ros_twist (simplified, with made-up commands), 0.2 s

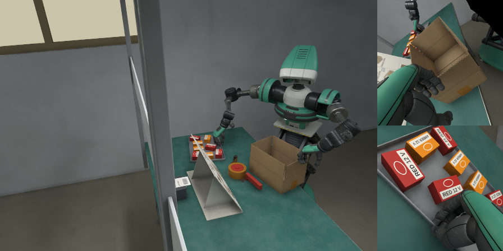R 447 -341 20, -17 11 -98, 83 -52 -20, 0, tips 17 39 123, 21 52 125, 4 49 124, -13 46 121, -27 49 110. L 567 322 218, 1 0 -100, 25 97 0, 40, tips 15 -19 124, 21 -74 126, 4 -74 125, -12 -75 121, -27 -77 110. Base. Camera 1767 699 1021, -62 -64 -45, -70 71 -5

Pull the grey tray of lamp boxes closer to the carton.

right_twist: {linear: {x: -0.069, y: 0.053, z: 0.000}, angular: {x: 0.00, y: 0.00, z: 0.00}}
right_gripper: {position: 0.000}
right_thumb: {thumb_x: 0.000, thumb_y: 0.000, thumb_z: 0.000}
right_index: {index_x: 0.000, index_y: 0.000, index_z: 0.000}
right_middle: {middle_x: 0.000, middle_y: 0.000, middle_z: 0.000}
right_ring: {ring_x: 0.000, ring_y: 0.000, ring_z: 0.000}
right_little: {little_x: 0.000, little_y: 0.000, little_z: 0.000}
left_twist: {linear: {x: 0.000, y: 0.000, z: 0.000}, angular: {x: 0.00, y: 0.00, z: 0.00}}
left_gripper: {position: 0.040}
left_thumb: {thumb_x: 0.000, thumb_y: 0.000, thumb_z: 0.000}
left_index: {index_x: 0.000, index_y: 0.000, index_z: 0.000}
left_middle: {middle_x: 0.000, middle_y: 0.000, middle_z: 0.000}
left_ring: {ring_x: 0.000, ring_y: 0.000, ring_z: 0.000}
left_little: {little_x: 0.000, little_y: 0.000, little_z: 0.000}
cmd_vel: {linear: {x: 0.000, y: 0.000}, angular: {z: 0.00}}
